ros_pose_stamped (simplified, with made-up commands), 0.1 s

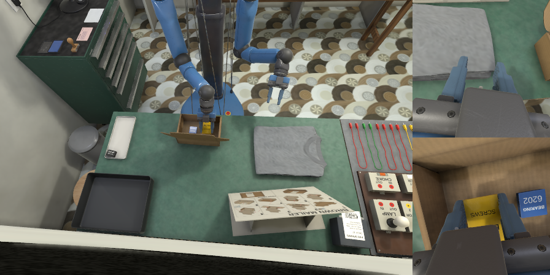R 566 40 48, 44 -1 -90, 0 -100 1, 49. L 451 373 183, 84 -14 -52, -17 -99 0, 40. Base. Camera 1117 158 1088, -43 -10 -90, -11 99 -6
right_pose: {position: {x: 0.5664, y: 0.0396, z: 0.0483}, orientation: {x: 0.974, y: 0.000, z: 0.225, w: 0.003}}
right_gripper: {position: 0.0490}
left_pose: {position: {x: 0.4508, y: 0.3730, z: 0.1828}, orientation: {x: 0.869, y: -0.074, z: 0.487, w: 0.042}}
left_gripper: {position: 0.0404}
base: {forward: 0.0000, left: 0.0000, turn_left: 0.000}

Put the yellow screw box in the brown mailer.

right_pose: {position: {x: 0.5693, y: 0.0399, z: 0.0320}, orientation: {x: 0.974, y: 0.000, z: 0.225, w: 0.002}}
right_gripper: {position: 0.0391}
left_pose: {position: {x: 0.4505, y: 0.3730, z: 0.1829}, orientation: {x: 0.869, y: -0.074, z: 0.487, w: 0.042}}
base: {forward: 0.0002, left: -0.0001, turn_left: 0.000}
